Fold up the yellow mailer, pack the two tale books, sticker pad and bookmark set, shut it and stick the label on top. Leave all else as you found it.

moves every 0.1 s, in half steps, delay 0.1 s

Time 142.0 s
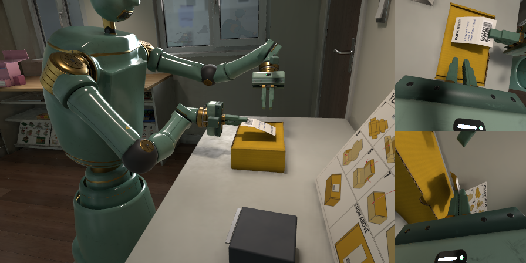C522 R536580464596506474506400499000e456579411 L556575481486582444403500525012e509555553

hold
R500498500500498500500
hold
R498508500
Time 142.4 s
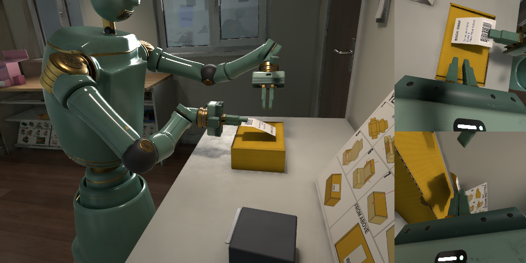C522 R536580464597507475506400499000e456579410 L556575481486582444403500525012e509555553

R498522506500498500500
R500528508 L497508478
R500526504 L495526440
R500522500 L492538420
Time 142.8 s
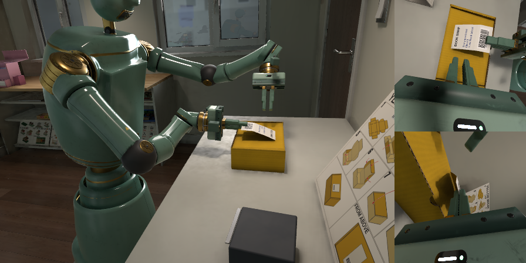C522 R536584465597507476506400499000e456580411 L556577477485582444403500525012e509555551

R500520500 L492538422
R498516502 L495536438
L497534460
L497530478
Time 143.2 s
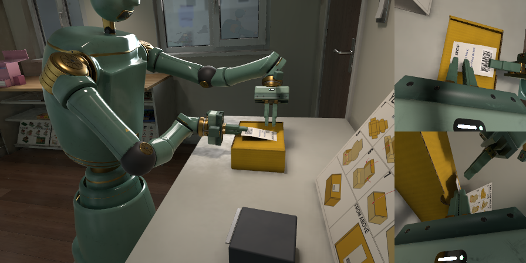C522 R536589465597507476506400499000e455581412 L554586462485582445403500526012e507554538

L500528492
R500496500500500500512 L500522498
R500492500
R490492502
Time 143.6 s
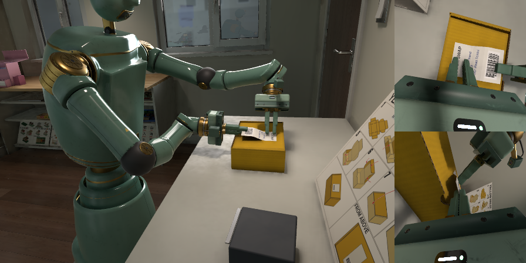C522 R536588465597507476507400499000e455581412 L554591460486582445403500525012e506555535

R472494505
R462496509e488510496
R458496511 L500502500
R458492489500500500506 L494492500
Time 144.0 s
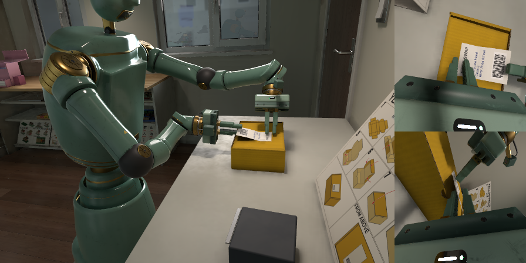C522 R530587466597507476507400499012e453582411 L554591460486582445403500525012e506555535

R459482447 L488478504
R462476417500500498507e460476417 L468472509500500500515
R468474409e458462411 L440482515
R476476407500500500507e456454413 L434496518500502500504
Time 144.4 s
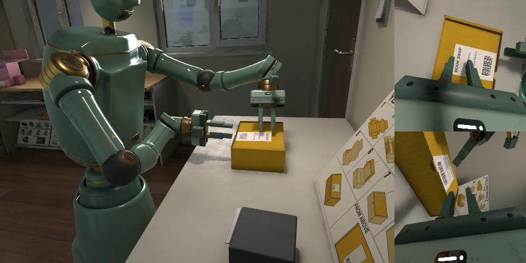C522 R521583451597507476507400499025e444579396 L547587462486582444403500525027e505561542

R484476402e452448415 L450508513
R486478400500500500508e446442421 L472518507
R486478400e442436427 L488524502
R488482424e453448449 L496520502
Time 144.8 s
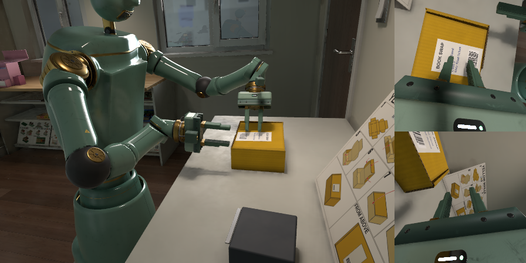C522 R518579432597507477507400498040e435570382 L540589463486582444403501525030e503567546

R493490466e478476479
Re496496498
hold
hold
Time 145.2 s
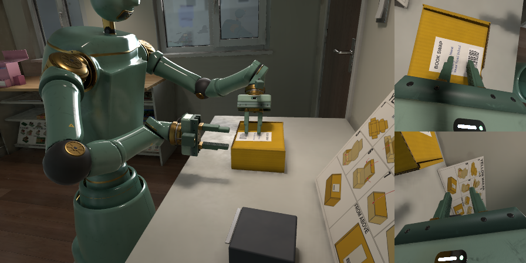C522 R516577425597507477507400498040e429563375 L540591463486582444403500526030e502568547

hold
hold
R500500500
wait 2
L500504500
L500506500
L500508500
L500504500
L500492500
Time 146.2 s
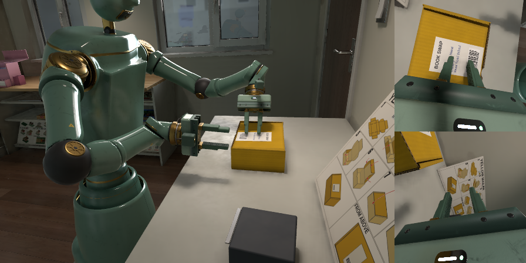C522 R516577425597507476507400498040e429563375 L540591463486582444403501526030e502568547

L502478500502498500520
L502474500
L502484500500500500531
L502500500
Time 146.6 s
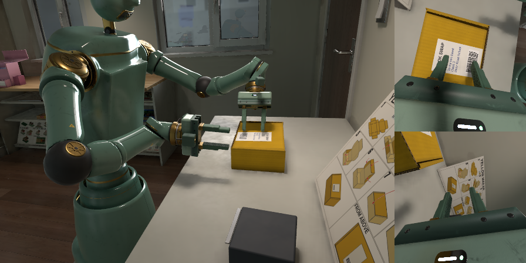C522 R517577425597507476507400498040e429563375 L541587463486582445403501525065e504566546

L502512500
L500520500
L498524500
L498516500
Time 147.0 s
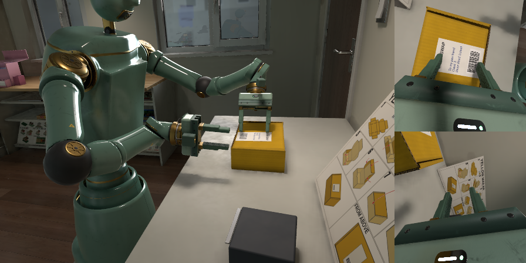C522 R517577425597507476507400498040e429563375 L541590463486582445403500525076e503567546

hold
hold
hold
hold
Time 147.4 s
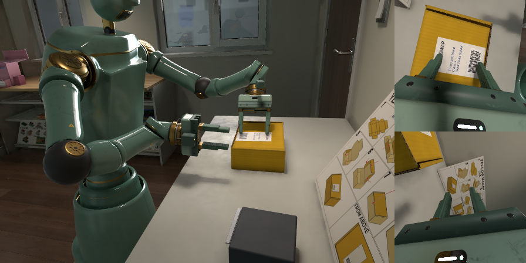C522 R516577425597507476507400498040e429563375 L541591463487582444403502525076e502568546

R500500500 L500482506
L500458516
L501448544
L502454574
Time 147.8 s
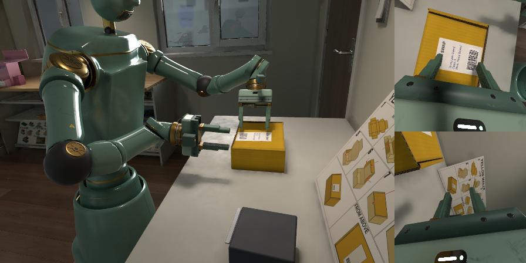C522 R517577425597507476507400498040e429563375 L542584468486582444403501525076e505565551

L504460590e506494568
L506462596e504492570
L504462598
L504462598
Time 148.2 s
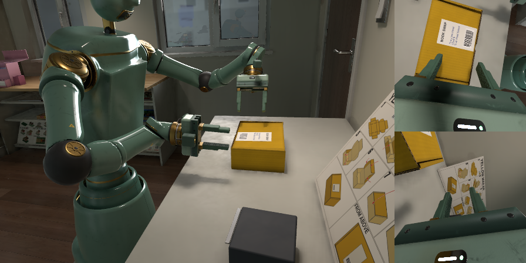C522 R517577425597507476507400498040e429563375 L543576488486582444403501524076e505563567

L504462598500502500500
L504466592
L501478556
hold
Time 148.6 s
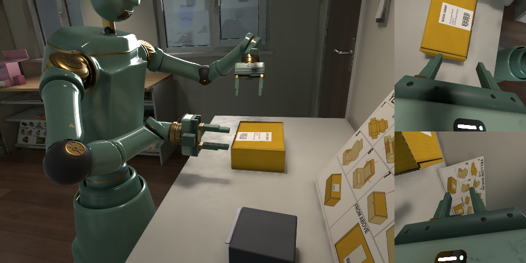C522 R517577425597507476507400498040e429563375 L544569506487582444403501525076e505559579

L500498502
hold
hold
hold
